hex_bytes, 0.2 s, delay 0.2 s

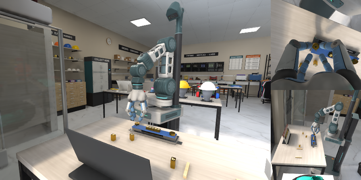R 13 241 709, 0 100 -1, 54 0 -84, 40, tips 0 -30 158, 30 0 158, 0 30 157, -30 0 158. Base. Camera 324, 0 12 99, 100 -1 0

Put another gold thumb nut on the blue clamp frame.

8067FA8A3800800800BF2800800800800800800800800800800800800800800800
